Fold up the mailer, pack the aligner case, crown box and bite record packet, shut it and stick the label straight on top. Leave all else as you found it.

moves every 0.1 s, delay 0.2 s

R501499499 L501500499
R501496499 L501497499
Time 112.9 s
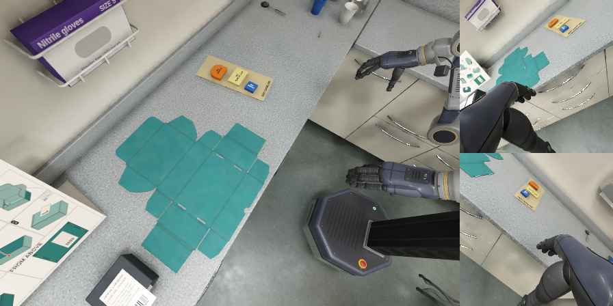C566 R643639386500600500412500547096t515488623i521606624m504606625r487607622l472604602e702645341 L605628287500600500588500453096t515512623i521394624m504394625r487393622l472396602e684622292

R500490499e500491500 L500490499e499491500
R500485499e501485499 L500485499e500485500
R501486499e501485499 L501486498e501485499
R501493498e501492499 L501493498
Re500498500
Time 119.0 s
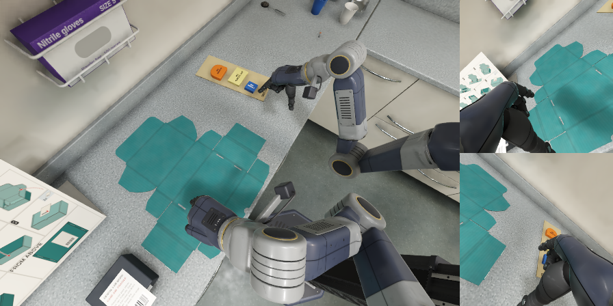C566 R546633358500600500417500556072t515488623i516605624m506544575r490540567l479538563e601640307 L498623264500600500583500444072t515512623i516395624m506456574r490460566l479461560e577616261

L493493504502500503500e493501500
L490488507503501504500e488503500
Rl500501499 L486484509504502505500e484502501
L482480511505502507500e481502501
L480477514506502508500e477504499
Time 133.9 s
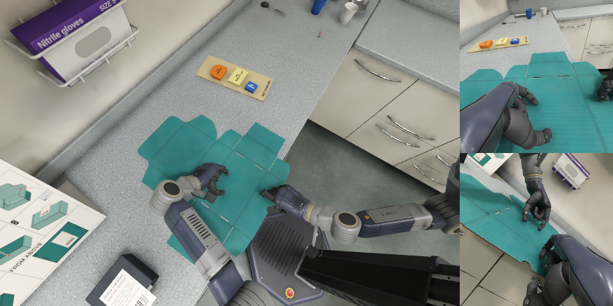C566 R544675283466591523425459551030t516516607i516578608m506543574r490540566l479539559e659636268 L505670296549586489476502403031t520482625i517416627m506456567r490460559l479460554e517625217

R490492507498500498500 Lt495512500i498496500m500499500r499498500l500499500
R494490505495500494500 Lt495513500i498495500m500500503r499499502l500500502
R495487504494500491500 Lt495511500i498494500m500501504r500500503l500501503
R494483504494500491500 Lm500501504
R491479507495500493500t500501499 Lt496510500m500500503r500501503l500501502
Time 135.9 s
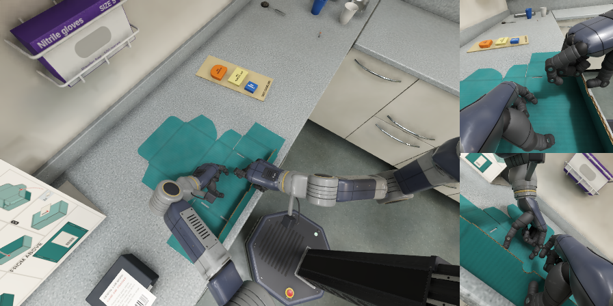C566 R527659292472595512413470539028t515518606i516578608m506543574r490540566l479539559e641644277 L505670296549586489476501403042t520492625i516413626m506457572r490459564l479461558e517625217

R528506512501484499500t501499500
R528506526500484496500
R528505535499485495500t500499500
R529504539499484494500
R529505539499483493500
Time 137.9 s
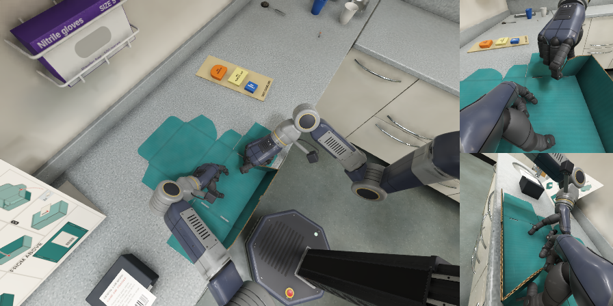C566 R529664302491599485412485455030t516516607i516578608m506543574r490540566l479539559e618646292 L505670296549586489476502403043t520493625i517413626m506457572r490459564l479461558e517626216

R502501500
R504487521500502500500
R507477537501504501500
R515479542502507502500
R520486537502508502500
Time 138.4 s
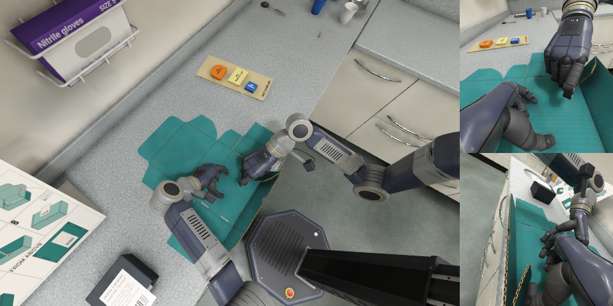C566 R530662305492598485413485453030t516516607i516578608m506543574r490540566l479539559e616646293 L505670296549586489476501403043t520493625i517413626m506457572r490459564l479461558e517626217

R514493521501506501500
R505497507
hold
hold
hold
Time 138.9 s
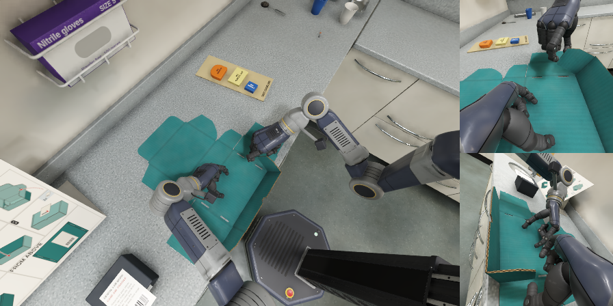C566 R536658315488598487410484460030t516516607i516578608m506543574r490540566l479539559e617646293 L505670296549586489476501403043t520493625i516413626m506457572r490459564l479461558e517626216

hold
R499501499
hold
hold
R499501502500499500500 L502508497
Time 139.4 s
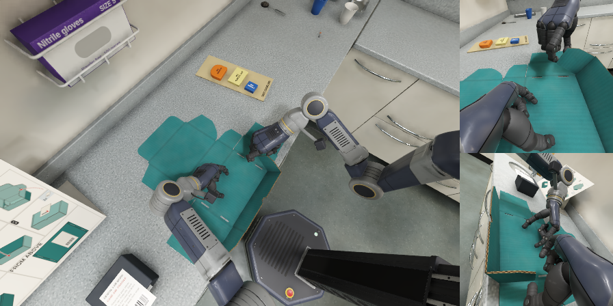C566 R535659315489599487410484460030t516516607i516578608m506543574r490540566l479539559e617646293 L505670296549586489476501403043t520493625i516413626m506457572r490459564l479461558e517626216

R492504513501493500500 L502500497m500500501
R485508525502486501500 L503492496499500502500t495506499i499494499r500500501l500500501
R482510531502484501500 L507491496501500507500t497505499m500500502
R483510531502484501500 L513495494503500514500t499501500i500499500r500501502l500500501e510512479
R484510530503483501500 L517498491504500517500t500501500e514515476
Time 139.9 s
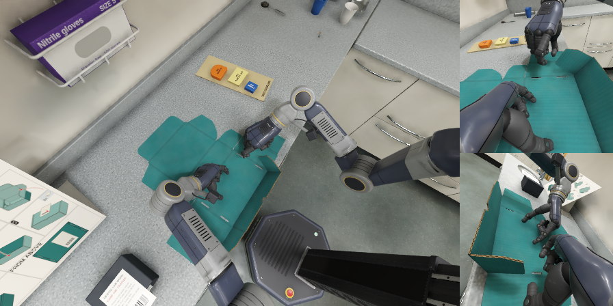C566 R529662324490599487418485445030t516516607i516578608m506543574r490540566l479539559e607643301 L506668295545589489476500403052t515499625i515407625m506457573r490459565l479461559e518628214

R484509529503483501500 L517498491505500517500t500499500i500501500r500500501
R483509529503485501500 L515499492505501516500t500492500i500509500m500500499r500500499
R483510527503486500500 L515500492505501516500t500498500i500502500m500499500r500499500
R488508522502489500500 L515500493505500516500t500492500i500508500m500500499r500500499
R493506514501492501500 L514501493504500515500t500505500i500494500m500500501r500500501
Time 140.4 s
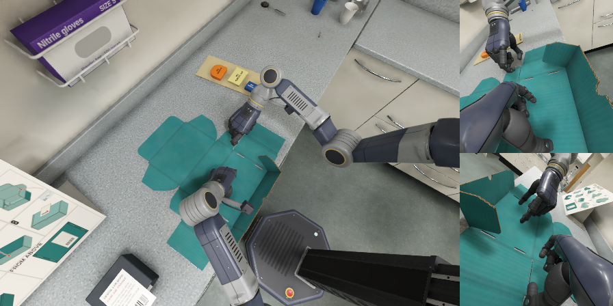C566 R519668340493599489438487422030t516516607i516578608m506543574r490540566l479539559e591631318 L513668291515599496475500403045t515495625i515413626m506456574r490460566l479461559e529636202

R496512506501496501500 L509508495502500509500
R498518500 L503515498
R500514498 L500512499
R499505497 Lt500499500i500500499r500500499
R495502493 Lt500493500i500507500m500500498r500500498l500500499
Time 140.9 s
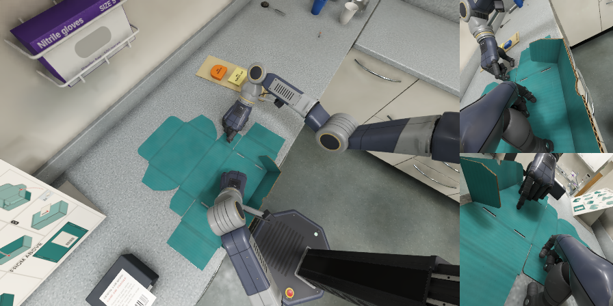C566 R516674344493599490444487418030t516516607i516578608m506543574r490540566l479539559e587626323 L516670290500600500476500403051t515498625i515408626m506456575r490460567l479461559e538640199

R491502488 Lt501486500i501514500m500500497r500500497l500500497
R493502488 Lt500487500i500512501m500500497r500500497
R496502492 Lt500490500i500509501m500500497r500500497
Rt500501500 Lt500494501i500506501m500500497r500500497l501499498
Rt500502500 Lt500497501i500503501m500500497r500500497l501499498
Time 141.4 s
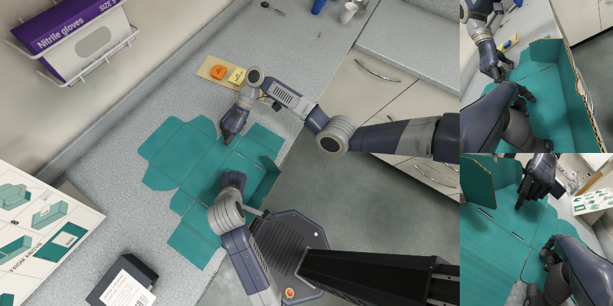C566 R514673342493599491444488418032t516514607i516578608m506543574r490540566l479539559e586627321 L516670290500600500475500403049t515497624i515410625m506456571r490460563l479461556e537640199

R498501494 Lt500498500i500501500m500500497l500499498
R498500494t500503499 Lt500499500r499499499
R498499494 Li501500500m500500501r499499501l500500501
R498497494t500504498 Lt500500501i500499500l500501502
R499495495 Lm500500503r500500502
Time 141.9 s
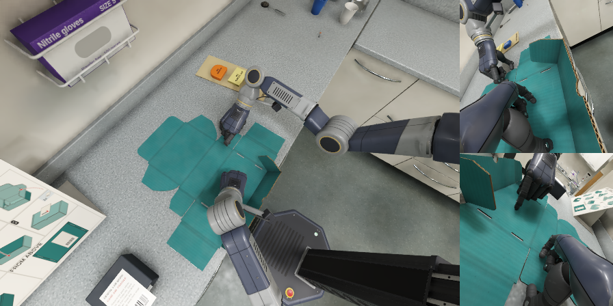C566 R514673341493599490444488418033t516514608i516578608m506543574r490540566l479539559e586627321 L516670291500600500475500403049t515497624i515410625m506456568r490459560l478459554e537640199

R499493495498499501500t501505498 Lt499500500r500500502l500501502
R498491494t501504498 Li500498500m500500502
R497488493497500501500t501504498 Lr500500502
R495484491497500502500 Lt499501500m500500501l501500501
R494481488496500502500 Lm500500501
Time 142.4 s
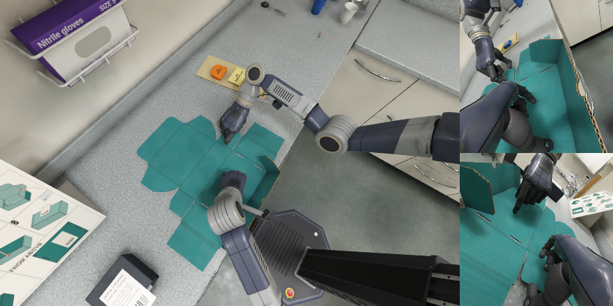C566 R514669341492599488445485418031t515515608i516578608m506543574r490540566l479539559e586626321 L516670290500600500476500403049t516497625i515411625m506456571r490459563l478461557e538640199

R490479482495500503500t501504498
R485479476495500503500
R478488469496500502500 L500510498499501500500
R473500465496499501500 Lm500500501
R472517465t500499500 Li501497500
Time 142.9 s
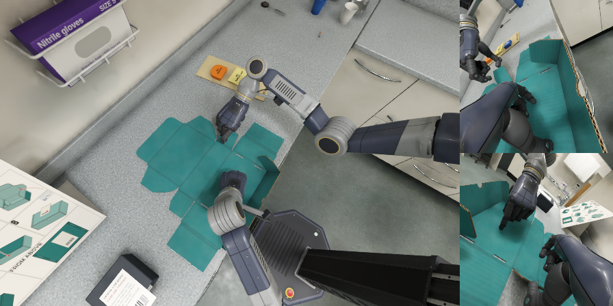C566 R506656331486597481445477419025t517521605i516578608m506543574r490540566l479539559e583626318 L516670290500600500476500403049t515498625i514411625m506456572r490459564l479461558e538640199

R475530468t499494502 Lt500501500
R482527475t499495501
R489521483t499496501 L501510498
R495512491
R500502499t500498500
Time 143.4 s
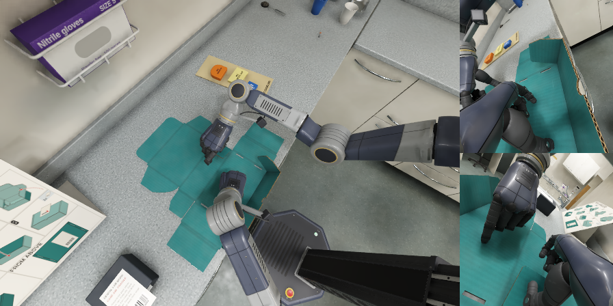C566 R497668317487597480446476419030t516517607i516578608m506543574r490540566l479539559e580626313 L516670290500600500475500403049t517497625i515410625m506456573r490459564l479461558e537640199

R506486515501501501500t500498500
R511475531503501502500
R511482541506502506500t500499500
R507497544508503508500t500501500
R497507537508503508500
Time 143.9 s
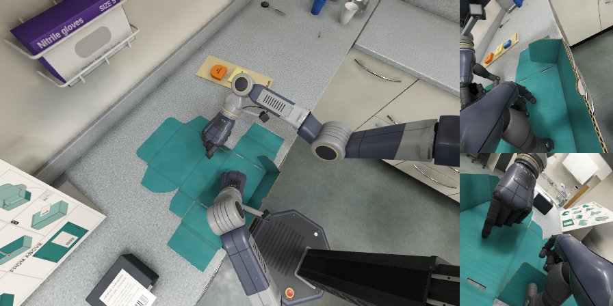C566 R499662328481597484446477419032t516514607i516578608m506543574r490540566l479539559e581625316 L516670290500600500475500403049t516497625i515410625m506456573r490459564l479461558e537640199

R487510527507502507500
R490507514505501504500
R496502504
hold
hold
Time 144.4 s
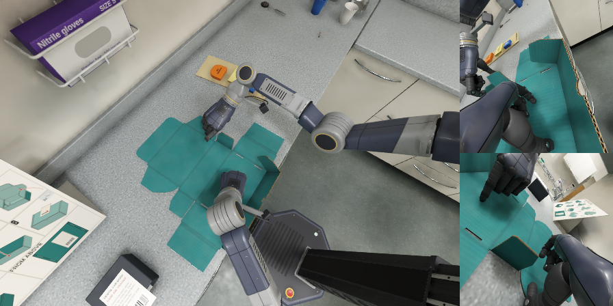C566 R495665341471596495445479419031t516516607i516578608m506543574r490540566l479539559e581622321 L516670290500600500475500403049t516497625i515411625m506456573r490459564l479461558e537640199

R490503488500499501500
R481506478
R485505481501499501500
R493502490
hold
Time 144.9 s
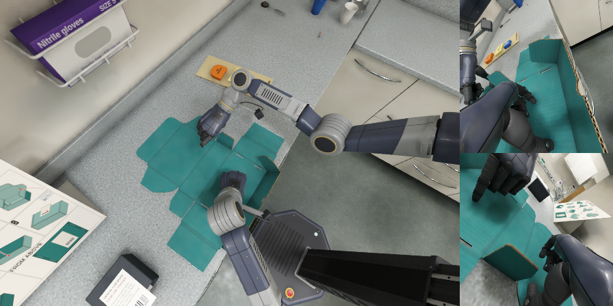C566 R490667335470595495447479418031t516516607i516578608m506543574r490540566l479539559e579622318 L516670290500600500475500403049t516497625i515411625m506456573r490459564l479461558e537640199

R501500499
R505500497
R509499494501500502500
R509495494503501504500
R508490495504501507500
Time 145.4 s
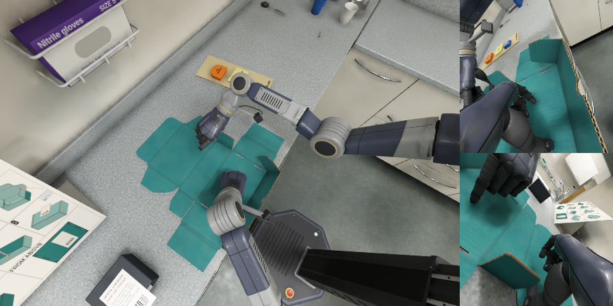C566 R492667333469595496447479418031t516516607i516578608m506543574r490540566l479539559e581625316 L516670290500600500475500403049t516497625i515411625m506456573r490459564l479461558e537640199

R508486494504500510500
R510482493505500513500
R514481490507501515500
R519482487507501517500t503500499
R522485485507501517500t504500499
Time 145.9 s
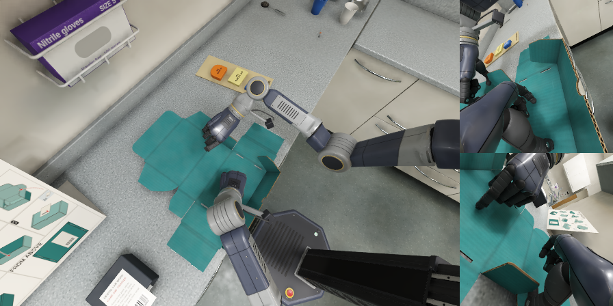C566 R496658330449586505451476416030t513516607i516578608m506543574r490540566l479539559e592636308 L516670290500600500475500403049t516497625i515411625m506456573r490459564l479461558e537640199

R523489484507502517500t505500499
R525495482506502517500t506499500
R526499482506502517500t507499500
R525504482505502518500t508498500
R523507483505502517500t509498500
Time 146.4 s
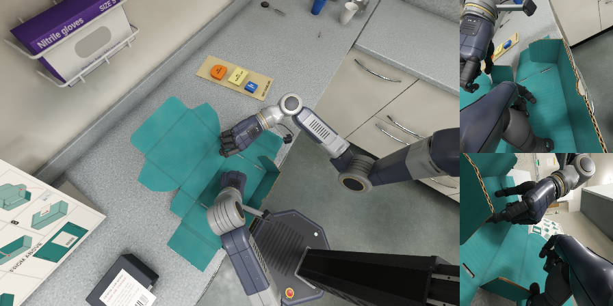C566 R507651322424563516458471414029t512517607i516578608m506543574r490540566l479539559e613645295 L516670290500600500475500403049t516497625i515411625m506456573r490459564l479461558e537640199

R515508490503502510500
R506507497500502504500t509498500
hold
R497505501498500499500
R488504506496500492500
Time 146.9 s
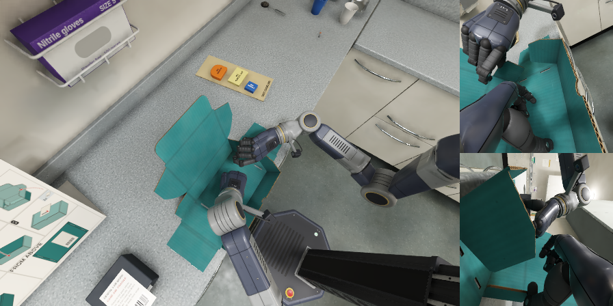C566 R514651318415549521461469414030t516516607i516578608m506543574r490540566l479539559e625646288 L516670290500600500475500403049t516497625i514410625m506456573r490459564l479461558e537640199

R479502513494500485500t506498500
R475503517493501482500
R474506517492501482500t506497500
R475509515491501482500
R477511515491501482500t506498499
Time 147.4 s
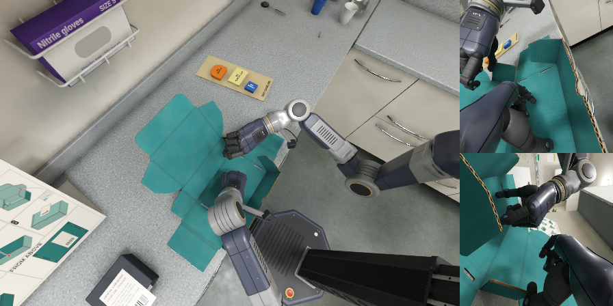C566 R505651324430569517453473416030t516516607i516578608m506543574r490540566l479539559e608644297 L516670290500600500475500403049t516497625i515410625m506456573r490459564l479461558e537640199

R479513515491499482500
R481513516491497483500
R492507520492497484500t503498499
R505498525493497487500t500499499
R512492523494498491500t496500500
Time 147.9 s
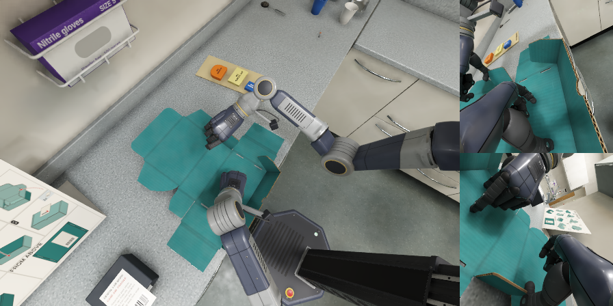C566 R496656333456590505447479418031t522515607i516578608m506543574r490540566l479539559e588633311 L516670290500600500475500403049t516497625i515411625m506456573r490459564l479461558e537640199

R513492518496499494500t495501500
R508495510498500497500t496501500
hold
Rt499500500
Rt499500500
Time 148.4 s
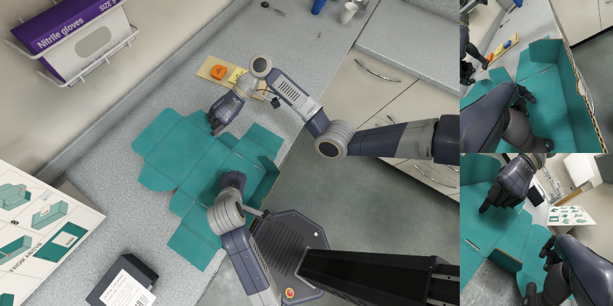C566 R500653341466594498447479418030t517516607i516578608m506543574r490540566l479539559e585627318 L516670290500600500475500403049t516497625i515411625m506456573r490459564l479461558e537640199

R499502500
R497509504497505503500
R495516508493510506500
R495520510491512508500
R495520510491512508500
R495520510492513508500
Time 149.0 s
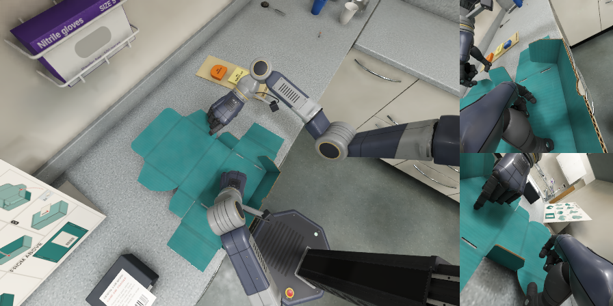C566 R498658343460592495440470425030t516516607i516578608m506543574r490540566l479539559e587629316 L516670290500600500475500403049t516497625i515411625m506456573r490459564l479461558e537640199

R494518509493512507500
R495516508493510506500
R495513506495509505500
R491507500497505503500
R485499493
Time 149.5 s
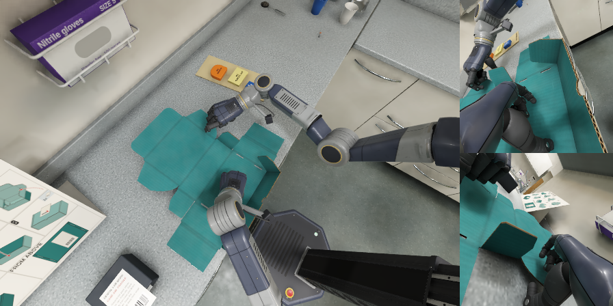C566 R495668348448585491431452445030t516516607i516578608m506543574r490540566l479539559e589632314 L516670290500600500475500403049t516497625i515411625m506456573r490459564l479461558e537640199

R483494492500500498500
R486491493501500496500
R494486495501500495500
R501481498501499496500
R506480498502499505500
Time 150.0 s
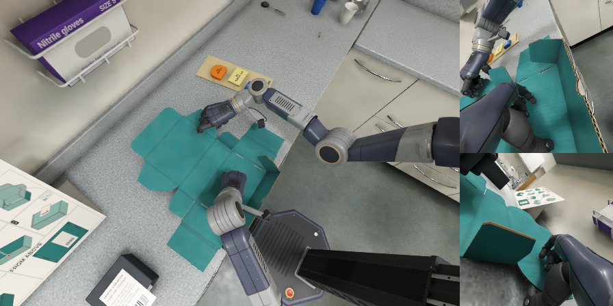C566 R488666345449586492429453448030t516516607i516578608m506543574r490540566l479539559e586630313 L516670290500600500475500403049t516497625i515411625m506456573r490459564l479461558e537640199

R509482496503498514500
R510484494504498517500
R510484494505498518500
R513483491507497517500e512512484
R517483488508497516500e513512483
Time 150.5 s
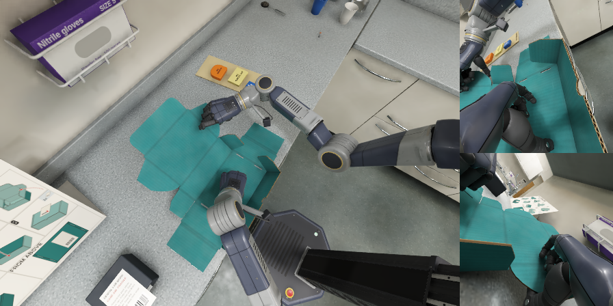C566 R491655343435576494440444443031t516516607i516578608m506543574r490540566l479539559e591635308 L516670290500600500475500403049t516497625i515411625m506456573r490459564l479461558e537640199

R518484487510497515500t500500499
R518486487511497515500
R518489487512498514500
R519491486513499513500
R518494486514499511500
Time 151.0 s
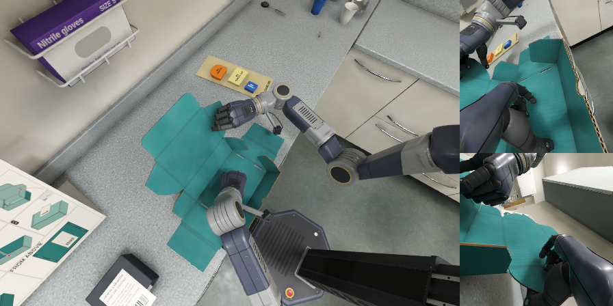C566 R500646337415553501461440430031t516516607i516578608m506543574r490540566l479539559e601642299 L516670290500600500475500403049t516497625i515411625m506456573r490459564l479461558e537640199

R517496486515497509500
R517498487516496508500
R517500487517496507500
R517502487517496506500
R516503487517495506500
